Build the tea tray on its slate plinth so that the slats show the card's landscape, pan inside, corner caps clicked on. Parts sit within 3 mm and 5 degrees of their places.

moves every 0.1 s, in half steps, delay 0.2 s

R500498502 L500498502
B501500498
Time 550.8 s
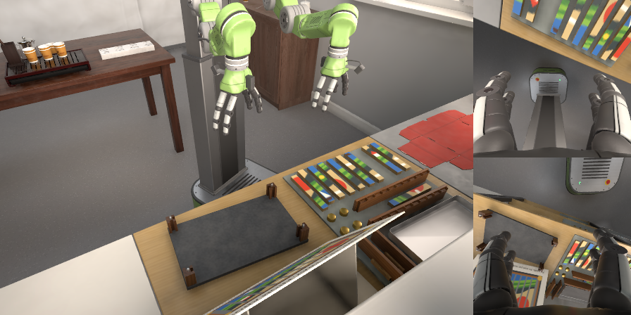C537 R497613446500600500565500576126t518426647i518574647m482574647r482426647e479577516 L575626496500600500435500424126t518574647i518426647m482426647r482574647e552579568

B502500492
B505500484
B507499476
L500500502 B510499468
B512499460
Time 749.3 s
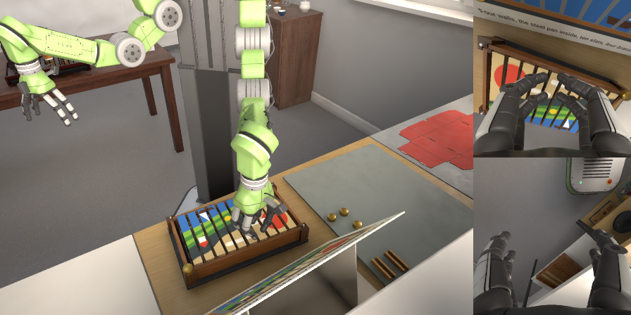C537 R350620467500600500596500472126t518426647i518574647m482574647r482426647e406584512 L507652381500600500424499435013t519515647i518485647m482486647r482515647e508602457

L604508548502520500500
L602508549502520498500
L602508549502520498500
L602508549500520498500
L598512546500520498500
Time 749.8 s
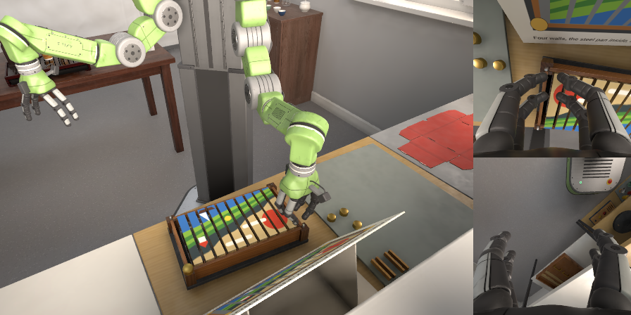C537 R350620467500600500596500472126t518426647i518574647m482574647r482426647e406584512 L535655393499600500413499450014t519515647i518485647m482486647r482515647e515603467

L587520541502518498500
L564530529502512498500
L542540519500508498500
L523544512
L509540506
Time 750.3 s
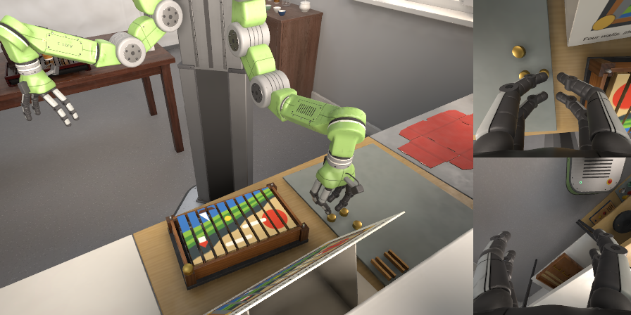C537 R350620467500600500596500472126t518426647i518574647m482574647r482426647e406584512 L559660404499600500406500465014t519515647i518485647m482486647r482515647e521603470

L503524504
L501508504500500500500
hold
hold
L500508502
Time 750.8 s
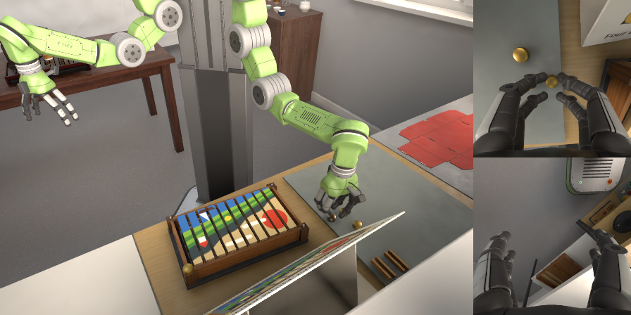C537 R350620467500600500596500472126t518426647i518574647m482574647r482426647e406584512 L562668405500600500406500467014t519515647i518485647m482486647r482515647e522605471

L498520502
L498522502
L500518502
L500510502
hold
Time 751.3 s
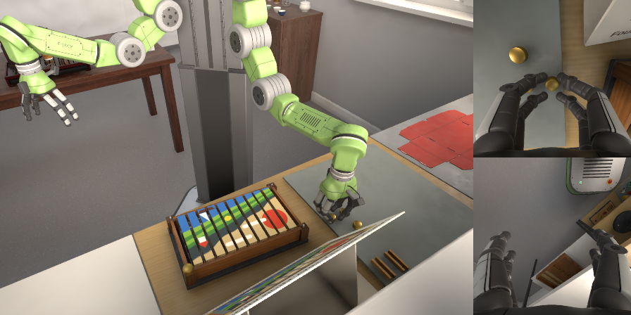C537 R350620467500600500596500472126t518426647i518574647m482574647r482426647e406584512 L562671405500600500406500467014t519515647i518485647m482486647r482515647e521606471

hold
Lt500496500i500503500m500503500r500497500
Lt500494500i500505500m500505500r500495500
Lt500494500i500505500m500505500r500495500
Lt500494500i500505500m500505500r500494500
Lt500495500i500505500m500505500r500494500
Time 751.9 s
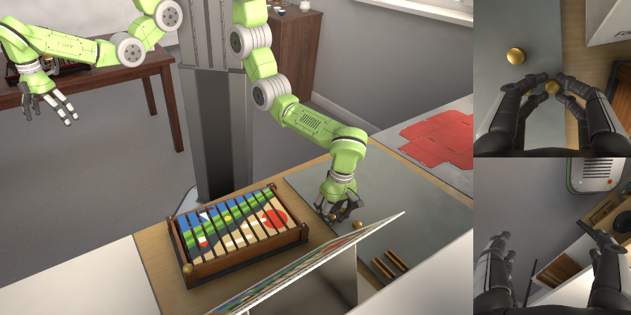C537 R350620467500600500596500472126t518426647i518574647m482574647r482426647e406584512 L562673405500600500406500467008t519511647i518487647m482488647r482513647e521606471

Li500505500m500505500r500494500
Lt500495498i500506498m500505498r500494498
Lt500488494i500515492m500515492r500485492
Lt500485492i500521489m500521489r500480489
Lt499482490i500525486m500525486r500475486
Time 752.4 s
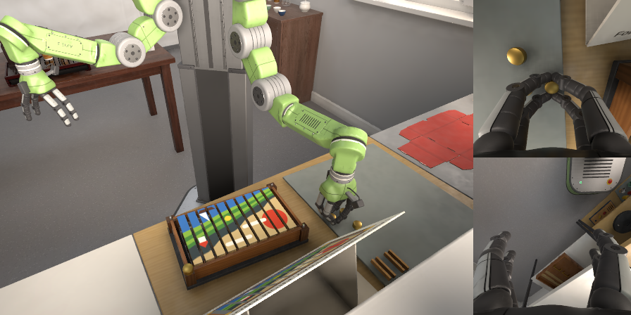C537 R350620467500600500596500472126t518426647i518574647m482574647r482426647e406584512 L562673405500600500406500467000t519506647i518492647m482493647r482506647e521606471

Lr500476486
L500494502
L500470502
L498446502
L494432501
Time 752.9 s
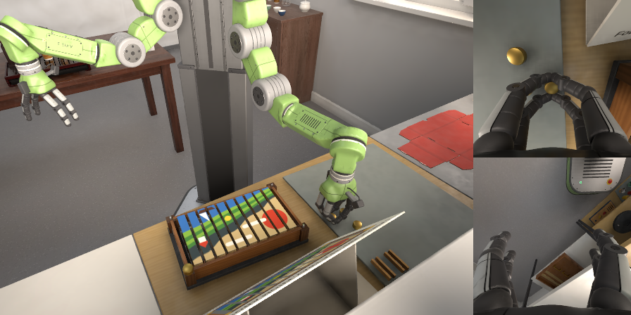C537 R350620467500600500596500472126t518426647i518574647m482574647r482426647e406584512 L562672406500600500406500467000t518504646i518494646m482495646r482505646e521606471

L486432500500502500500
L457448498500506500500
L424470495500510500500
L404486495502514500500
L395494494502514502500
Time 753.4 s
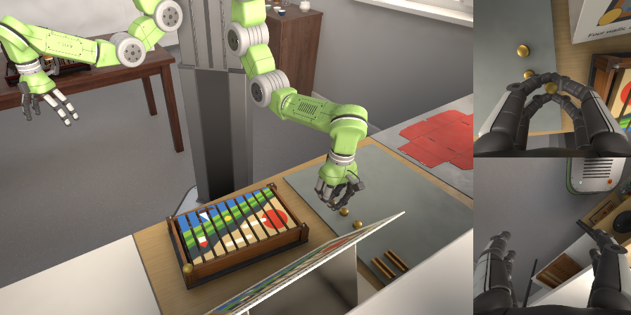C537 R350620467500600500596500472126t518426647i518574647m482574647r482426647e406584512 L558657405500600499405500469000t518504646i518494646m482495646r482505646e520603472

L393496495500514502500
L395498494500514502500
L395498494500514502500
L393496495500514502500
L393496495498514502500
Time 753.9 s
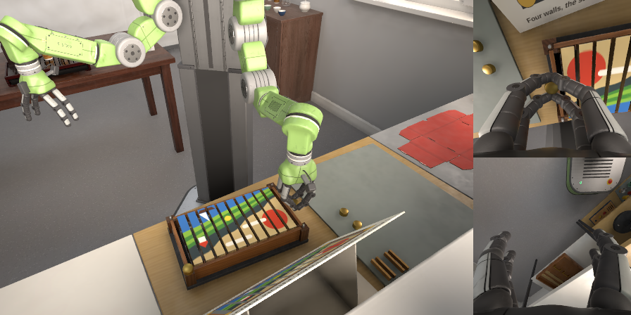C537 R350620467500600500596500472126t518426647i518574647m482574647r482426647e406584512 L531655403501600500402501481000t518504646i518494646m482495646r482505646e512604477

L395496494498514502500
L395498492500514502500
L395498492500514502500
L395496494500514502500
L395494494500514502500
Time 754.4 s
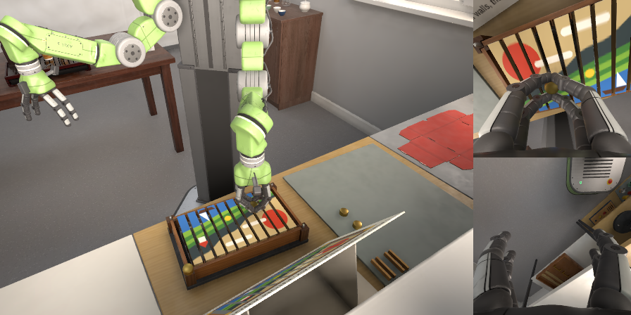C537 R350620467500600500596500472126t518426647i518574647m482574647r482426647e406584512 L502655402501600500400501494000t518504646i518494646m482495646r482505646e508604477

L395496492498514502500
L395496492498514502500
L395496494500514502500
L395496494500514502500
L401498493500512502500
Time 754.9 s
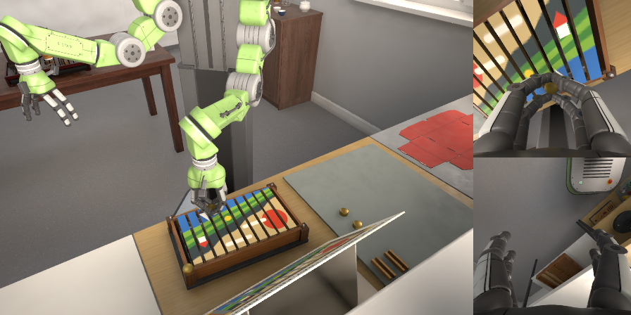C537 R350620467500600500596500472126t518426647i518574647m482574647r482426647e406584512 L474654400501600500400501507000t518504646i518494646m482495646r482505646e501603471

L413498493498512502500
L440508496499508504500
L467516498498504502500
L487512498
hold
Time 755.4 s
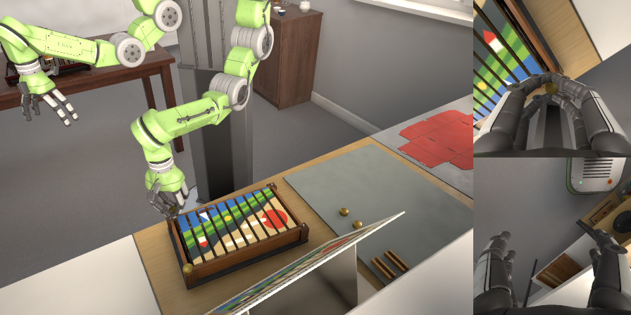C537 R350620467500600500596500472126t518426647i518574647m482574647r482426647e406584512 L450655398501600500402501518000t518504646i518494646m482495646r482505646e491601463

L502500502500500502500
hold
hold
L502504502
L503508504
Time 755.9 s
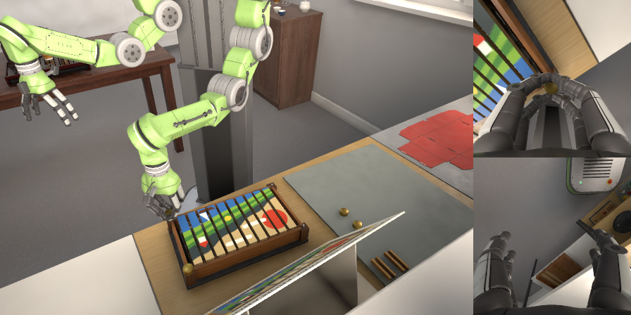C537 R350620467500600500596500472126t518426647i518574647m482574647r482426647e406584512 L448656398500600500402500519000t518504646i518494646m482495646r482505646e490601462

L503510504
L502508502
L502508502
L502508502
L500506502
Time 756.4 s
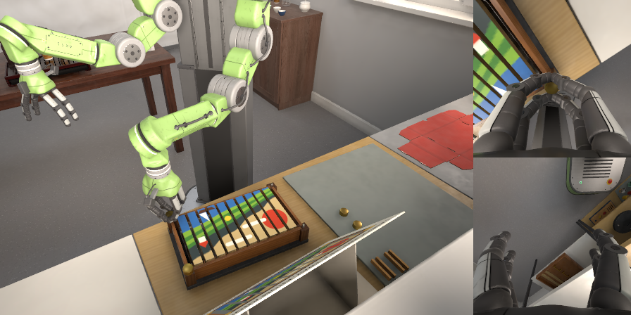C537 R350620467500600500596500472126t518426647i518574647m482574647r482426647e406584512 L448659398500600500402500519000t518504646i518494646m482495646r482505646e490602463

Lt500485492i500521489m500520489r500480489
Lt500488494i500518491m500517491r500483491
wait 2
Lt500493496i500512494m500511494r500489494
Lt500503499i500501498m500500498r500500498
Lt500509500i500493500m500493500r500508500
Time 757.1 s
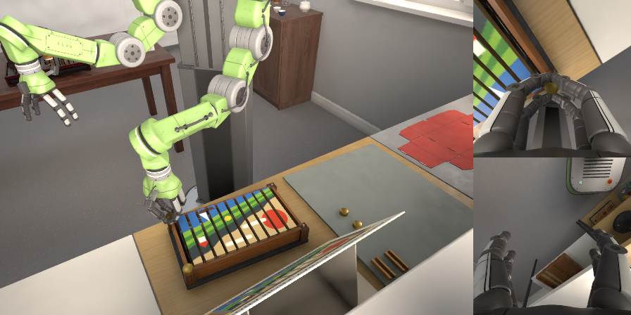C537 R350620467500600500596500472126t518426647i518574647m482574647r482426647e406584512 L448660398500600500402500519000t519504646i518494646m482494646r482505646e490602463

Lm500492501r500508501
Li500493501
hold
Lt500501500
L502494502r500501500
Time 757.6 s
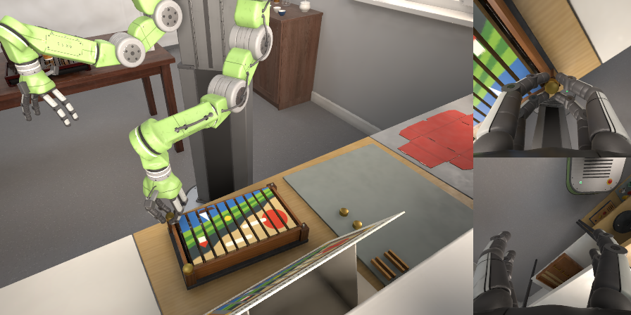C537 R350620467500600500596500472126t518426647i518574647m482574647r482426647e406584512 L448660398500600500402500519010t519513646i518487646m482487646r482512647e490602463

L502478502
L503464504t500497500i500503500m500503500r500497500
L505474515t500495500i500505500m500505500r500495500
L507492525i500505500m500505500r500495500
L504504524t500495500i500505500m500505500r500494500
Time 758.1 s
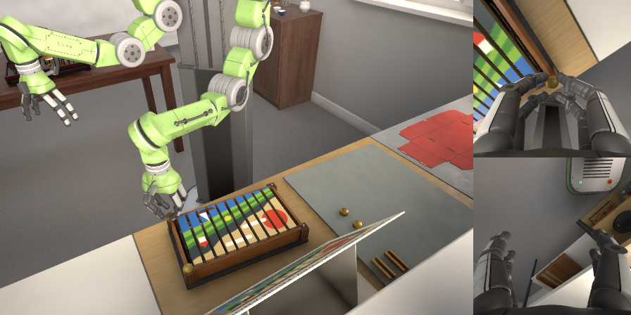C537 R350620467500600500596500472126t518426647i518574647m482574647r482426647e406584512 L448656399500600500402500519011t519513646i518486647m482486647r482513647e490601463

L502508514t500495500i500505500m500505500r500494500
L503510506i500505500m500505500
L502510502t500497499i500505498m500505498r500495498
L502512502t500491496i500513494m500514493r500486493
L500516502t500485492i500522489m500522488r500478488
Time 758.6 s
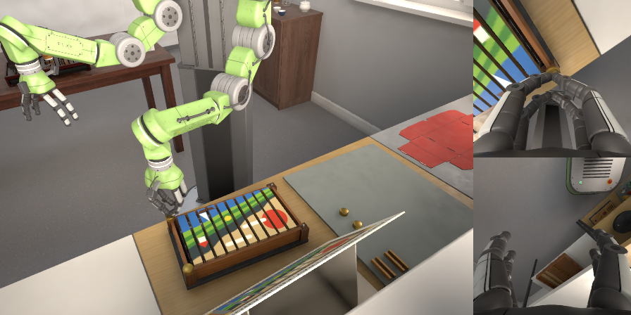C537 R350620467500600500596500472126t518426647i518574647m482574647r482426647e406584512 L449656403500600500402500519000t519506647i518493647m482493647r482506648e492602466

L502516502t500483491i500525486m500525486r500474485
Lm500525486
hold
Li500524487
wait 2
L504482501
L509454503m500524486r500476486
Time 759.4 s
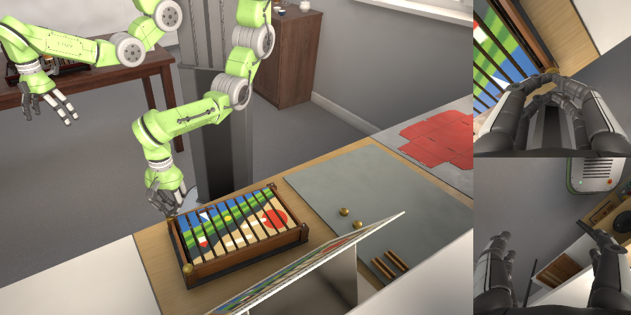C537 R350620467500600500596500472126t518426647i518574647m482574647r482426647e406584512 L448657403500600499402500519000t518504646i518494646m482495646r482505646e492603466

L527442501500494500500t500490495i500516492m500517491r500483491
L554454507500488500500t500501499i500502498m500502497r500498497
L583478510502480500500t500509501i500492501m500492500r500509500
L605500510502474500500t500509500i500491500m500491500r500510500
L615512508502472500500t500507501i500492501e541518535
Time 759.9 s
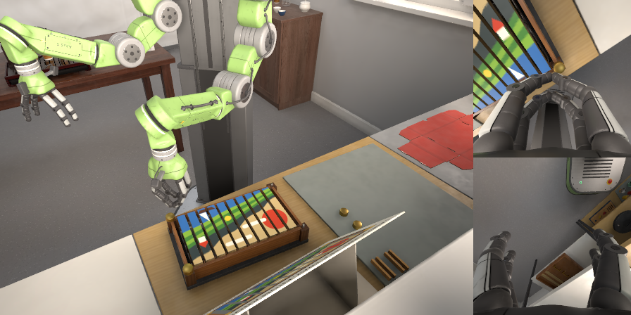C537 R349620467500600500596500472126t518426647i518574647m482574647r482426647e406584512 L454648403500600499401500515000t519506646i518494646m482494646r482505646e494601468

L615514508500472500500m500496501
L615516508500472498500
L613514508502472498500
L614514510502472498500
L616512510500472498500
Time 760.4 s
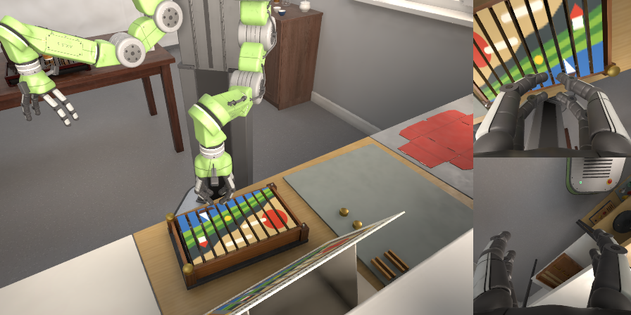C537 R350620467500600500596500472126t518426647i518574647m482574647r482426647e406584512 L483650405499600499401499490013t519515647i518486646m482485647r482515646e505604477

L616514510500474498500
L615514508500474498500
L613514508500472498500
L613512508500472498500
L616512510502472498500
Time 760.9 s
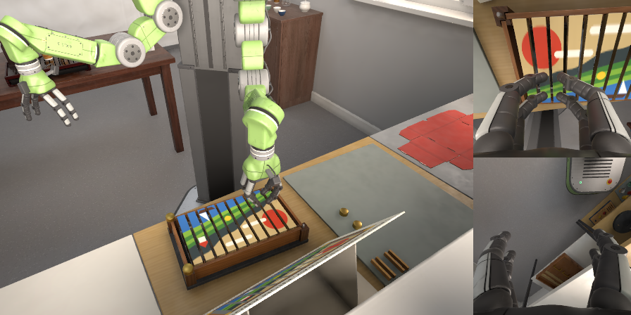C537 R350620467500600500596500472126t518426647i518574647m482574647r482426647e406584512 L514654407499600500406499465013t519515647i518485646m482485647r482515646e509605482

L616514510502472498500
L615514508500472498500
L615512508499472496500
L614512510499474496500
L611512509500474498500
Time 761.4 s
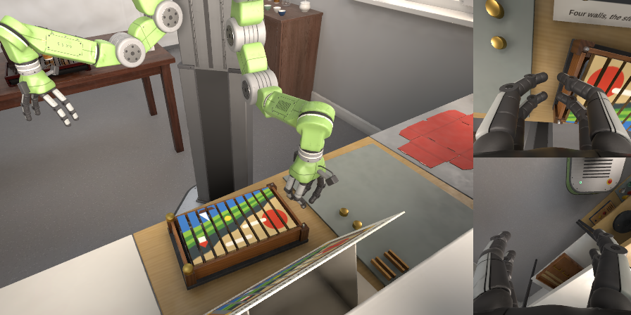C537 R350620467500600500596500472126t518426647i518574647m482574647r482426647e406584512 L544657409499600500418499442013t519515647i518485646m482485647r482515646e514606478

L595520507500476498500
L574526507500482498500
L546534506500490498500
L523536502
L506524501500498498500
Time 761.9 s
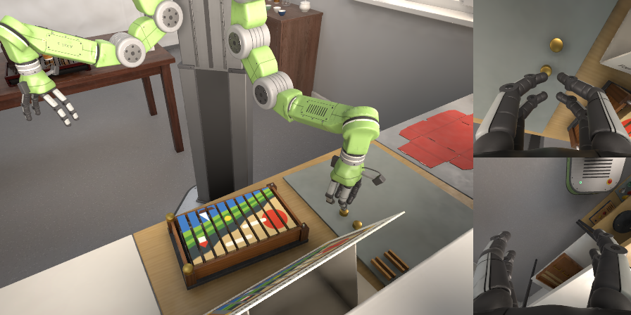C537 R350620467500600500596500472126t518426647i518574647m482574647r482426647e406584512 L568662410499600500432500427013t519515647i518485646m482485647r482515646e524605471

hold
hold
hold
L498508502
L498520502
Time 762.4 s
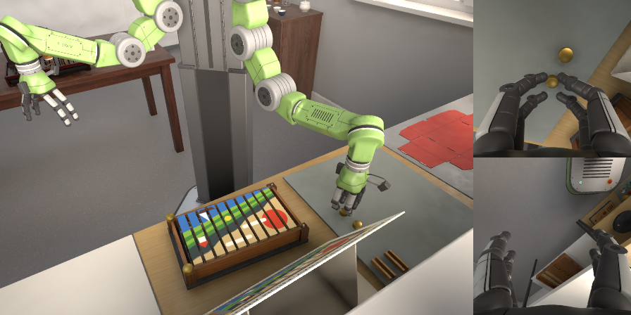C537 R350620467500600500596500472126t518426647i518574647m482574647r482426647e406584512 L573668410500600501434500424014t519515647i518485646m482485647r482515646e525606470

L500522502
L500518502
hold
L500502502
L500498502498500498500
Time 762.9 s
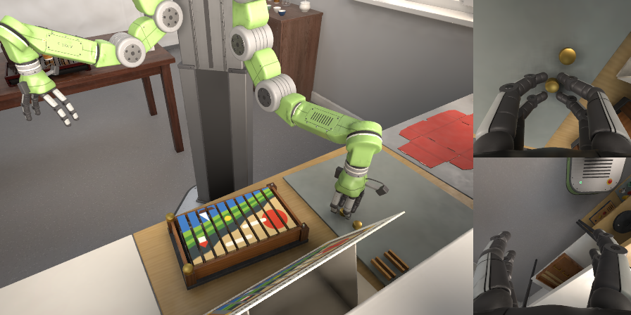C537 R350620467500600500596500472126t518426647i518574647m482574647r482426647e406584512 L573672410500600501434500424014t519515647i518485646m482485647r482515646e525606471

Lt500496500i500502500m500503500r500498500
Lt500494500i500505500m500505500r500495500
Lt500494500m500505500
Lt500494500i500505500m500506500r500495500
Lt500494500i500505500m500506500r500495500
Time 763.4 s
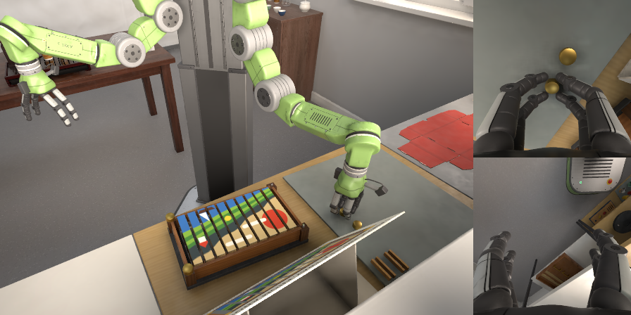C537 R350620467500600500596500472126t518426647i518574647m482574647r482426647e406584512 L573673410500600500435500424009t519512647i518487647m482487647r482513647e525607471

Li500505500m500506500r500495500
Li500505500r500495500
Lt500493497i500508497m500509496r500492497
Lt500492496i500511495m500511495r500490495
Lt500491495i500512494m500512494r500489494
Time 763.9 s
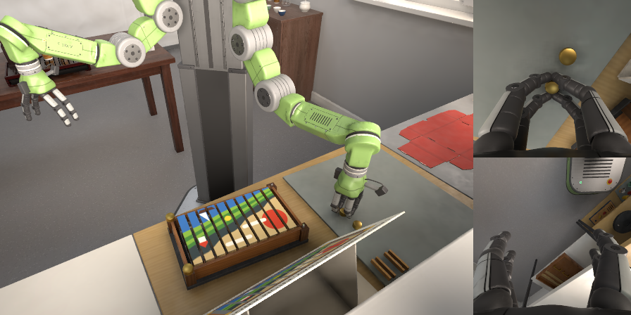C537 R350620467500600500596500472126t518426647i518574647m482574647r482426647e406584512 L573673410500600500435500424000t519506648i518492647m482493648r482508647e525607471

Lt500490495i500515493m500515493r500486494
L500494502t499488494i500517491m500518491r500484492
L498472502t499487493i500518490m500519490r500483491
L493448505t499488494i500517491m500517491r500484492
L466444514t500487493i500519490m500519489r500482490
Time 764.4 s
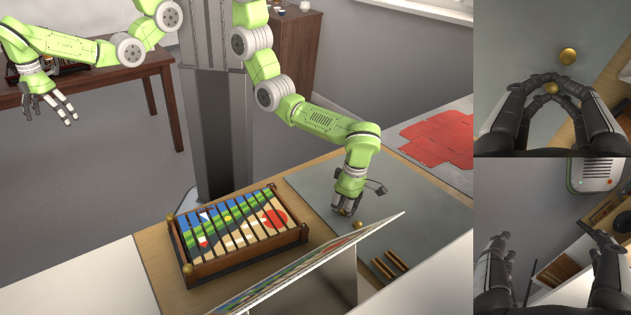C537 R350620467500600500596500472126t518426647i518574647m482574647r482426647e406584512 L573672410500600500435500424000t519504647i518493647m482495647r482506646e525607471

L439454523t500485492i500522488m500522488r500479489
L416466531t500483491i500524487m500524486r500477487
L402476534i500525486m500525486r500476487
L399482536
L399484536m500524486r500477487
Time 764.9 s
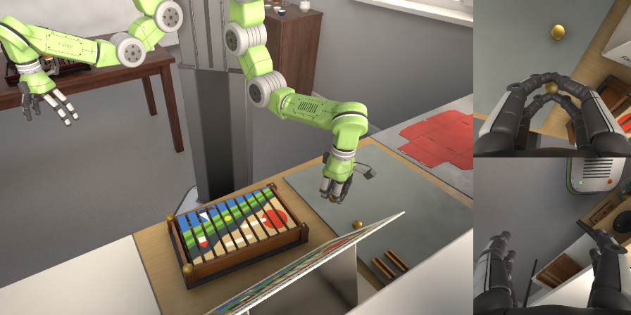C537 R350620467500600500596500472126t518426647i518574647m482574647r482426647e406584512 L561660415501600499435500424000t519504647i518494646m482495646r482506646e517606478

L399484536i500524487
L401484538
L407484535
L418488531
L441502523
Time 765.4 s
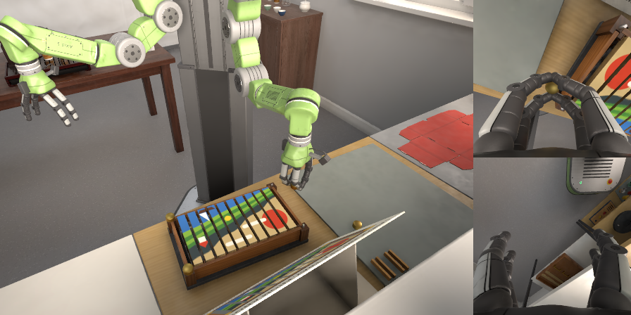C537 R350620467500600500596500472126t518426647i518574647m482574647r482426647e406584512 L535656424501600499434500424000t519504647i518494646m482495647r482506646e507606496

L464514515
L483512507
hold
L500500500500500502500
hold
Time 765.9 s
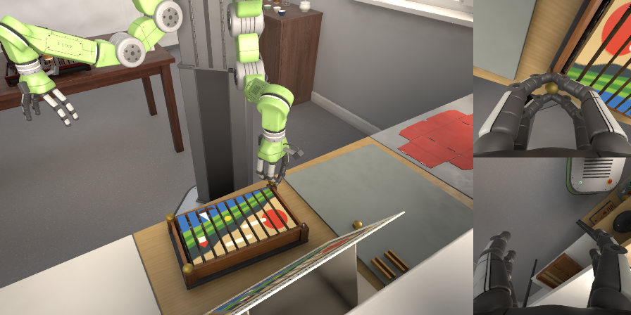C537 R350620467500600500596500472126t518426647i518574647m482574647r482426647e406584512 L521656429501600500435500424000t519504647i518494647m482495647r482506646e506606504

L500500502
L500504502
L502510502t500486493i500521489m500521489r500480490
L502512500t500488494i500517491m500517491r500484492
L500510502
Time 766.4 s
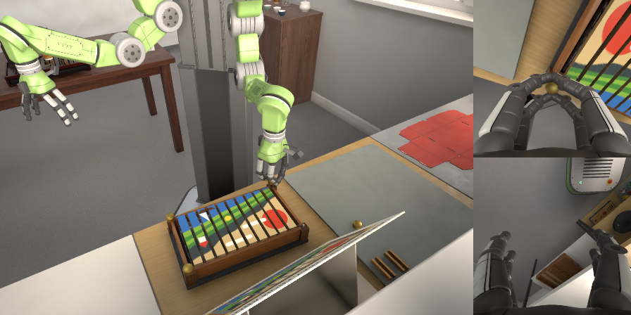C537 R350620467500600500596500472126t518426647i518574647m482574647r482426647e406584512 L521657429500600500435500424000t519504647i518494647m482495647r482506646e506606504

L500508502
L500508502i500518491
L500506502
hold
hold
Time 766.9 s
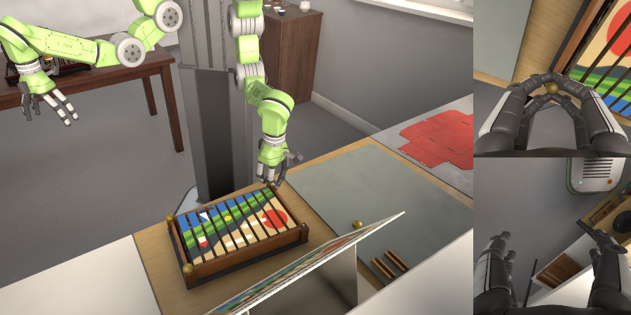C537 R350620467500600500596500472126t518426647i518574647m482574647r482426647e406584512 L521660429500600500435500424000t519504647i518494647m482495647r482506646e506607504

Lt499488494i500517491
Lt499493496i500512494m500511494r500489494
Lt499503499i500501498m500500498r500500498
Lt500509500i500493500m500492500r500507500
Lt500509500m500492500r500508500
Lr500506501
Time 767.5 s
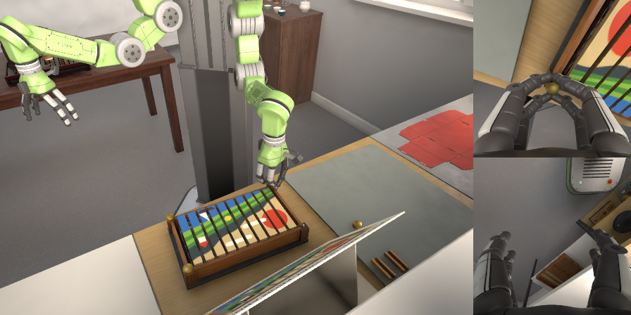C537 R350620467500600500596500472126t518426647i518574647m482574647r482426647e406584512 L521660429500600500435500424000t518506646i518493646m482494646r482507646e506607504

hold
hold
L500496500i500499500
L500480500
L498464502t500498500i500503500m500502500r500498500
L490474512t500495500i500505500m500505500r500496500
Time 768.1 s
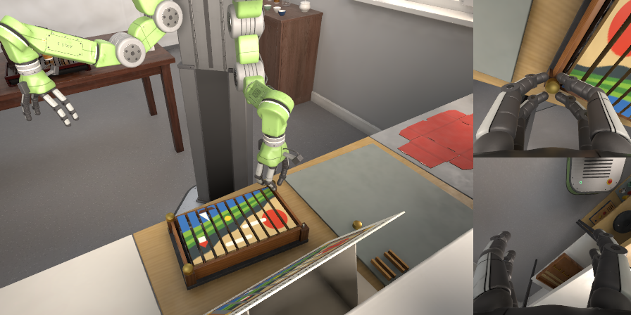C537 R350620467500600500596500472126t518426647i518574647m482574647r482426647e406584512 L521660429500600500435500424012t519514646i518487647m482486646r482513646e506607504

L483492519i500505500r500496500
L485506517t500495500i500505500m500505500r500495500
L491510508t500495500i500505500m500505500r500495500
L496510503t500495500i500505500m500505500r500495500
L500510500t500498499i500503499m500503499r500497499
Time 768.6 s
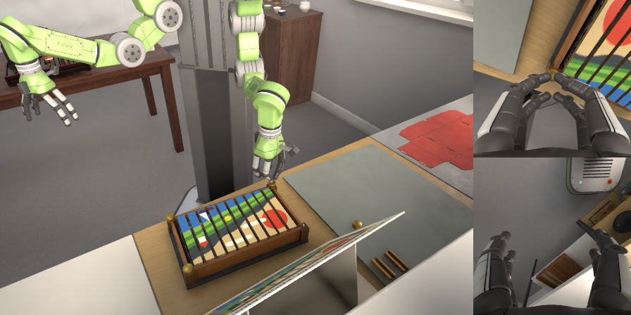C537 R350620467500600500596500472126t518426647i518574647m482574647r482426647e406584512 L518655432500600500435500424002t519509646i518491647m482491647r482509646e506605507

L500512502t500493497i500512495m500511495r500489495
L500516502
L500514500t500487493i500520490m500519490r500481490
Lt500483491i500526486m500525486r500476486
Lm500524486
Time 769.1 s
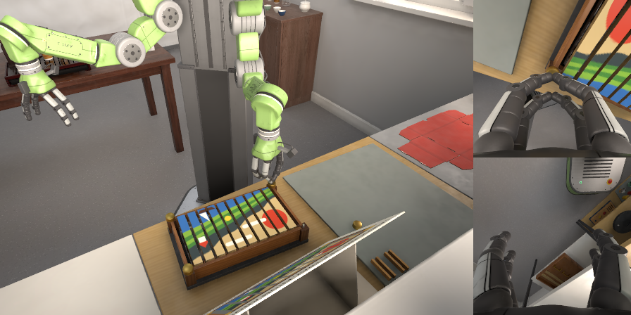C537 R350620468500600500596500472126t518426647i518574647m482574647r482426647e406584512 L517657432501600499435500424000t519506646i518494646m482494646r482506646e506606508

Li500525487
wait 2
L519496493502506502500t500486493i500521489m500521489r500479489
L539482481502512502500t500495497i500509495m500509495r500491495
L565486464500520502500t500506500i500495499m500495499r500504499
L582502457500526500500t500509501i500490501m500490501r500509501
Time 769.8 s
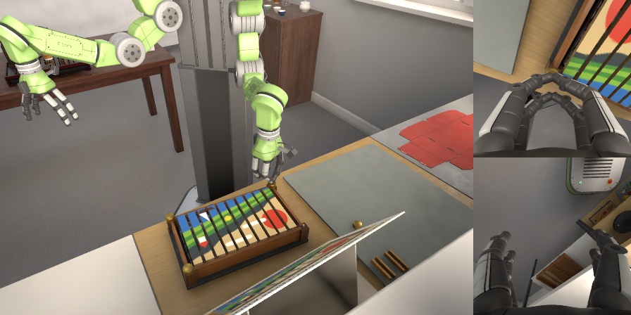C537 R350620468500600500596500472126t518426647i518574647m482574647r482426647e406584512 L518657432500600499433500426000t518505646i518495646m482495646r482505646e506606507

L589512454500528498500t500508501m500491501
L591514451500530498500r500506501
L593512451500530498500
L593512451500530498500i500499500
L591512451500530498500
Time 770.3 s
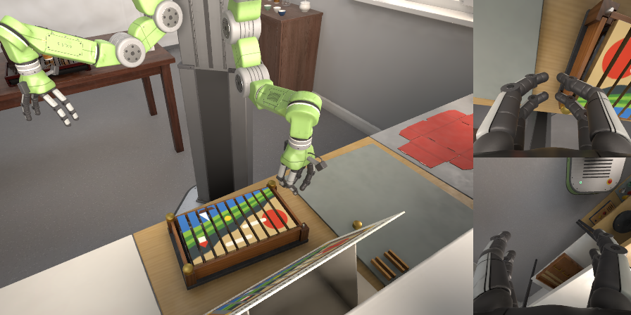C537 R350620467500600500596500472126t518426647i518574647m482574647r482426647e406584512 L539657420499600500418500443013t518515647i518486647m482486647r482514647e509606490

L591512451498530498500
L591512453498530498500
L589512454498530498500
L580514457498526498500
L567516464498522498500
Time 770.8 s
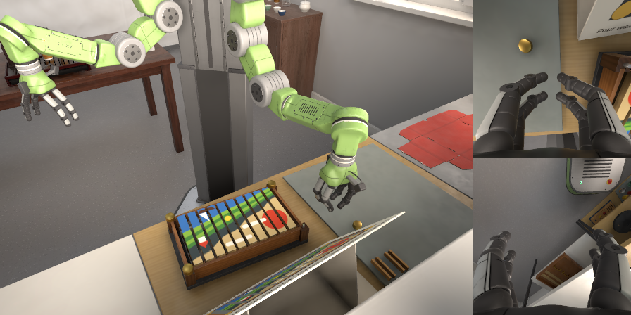C537 R350620467500600500596500472126t518426647i518574647m482574647r482426647e406584512 L564661407499600500405499467014t518515647i518485647m482485647r482515647e522603471

L544522476498514498500
L522526488498508498500
L506518497
L500504500
L498500502500500498500
